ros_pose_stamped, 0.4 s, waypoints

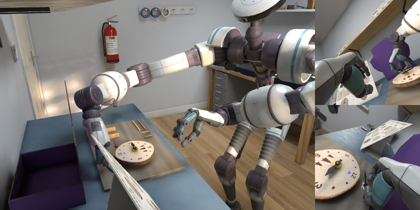R 907 -170 28, 1 0 -100, 43 90 0, 8, tips 24 38 133, 27 78 136, 9 54 93. L 702 37 126, 81 -10 -58, -57 8 -82, 31, tips 21 -32 153, 30 -83 155, 6 -84 154. Base. Camera 1281 524 551, -64 -67 -37, -72 70 -2
right_pose: {position: {x: 0.9071, y: -0.1699, z: 0.0282}, orientation: {x: 0.221, y: 0.975, z: -0.002, w: 0.004}}
right_gripper: {position: 0.0075}
right_thumb: {thumb_x: 0.0238, thumb_y: 0.0380, thumb_z: 0.1332}
right_index: {index_x: 0.0267, index_y: 0.0776, index_z: 0.1358}
right_middle: {middle_x: 0.0088, middle_y: 0.0543, middle_z: 0.0927}
left_pose: {position: {x: 0.7018, y: 0.0368, z: 0.1259}, orientation: {x: -0.584, y: 0.669, z: -0.342, w: 0.307}}
left_gripper: {position: 0.0307}
left_thumb: {thumb_x: 0.0211, thumb_y: -0.0323, thumb_z: 0.1535}
left_index: {index_x: 0.0298, index_y: -0.0830, index_z: 0.1546}
left_middle: {middle_x: 0.0059, middle_y: -0.0837, middle_z: 0.1541}
base: {forward: 0.0000, left: 0.0000, turn_left: 0.000}

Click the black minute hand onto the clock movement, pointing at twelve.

right_pose: {position: {x: 0.9060, y: -0.1692, z: 0.0122}, orientation: {x: 0.221, y: 0.975, z: -0.001, w: 0.004}}
right_gripper: {position: 0.0077}
right_thumb: {thumb_x: 0.0239, thumb_y: 0.0386, thumb_z: 0.1332}
right_index: {index_x: 0.0267, index_y: 0.0776, index_z: 0.1357}
right_middle: {middle_x: 0.0088, middle_y: 0.0539, middle_z: 0.0926}
left_pose: {position: {x: 0.7019, y: 0.0371, z: 0.1261}, orientation: {x: -0.584, y: 0.669, z: -0.342, w: 0.307}}
left_gripper: {position: 0.0309}
left_thumb: {thumb_x: 0.0209, thumb_y: -0.0323, thumb_z: 0.1535}
left_index: {index_x: 0.0298, index_y: -0.0834, index_z: 0.1541}
left_middle: {middle_x: 0.0059, middle_y: -0.0838, middle_z: 0.1547}
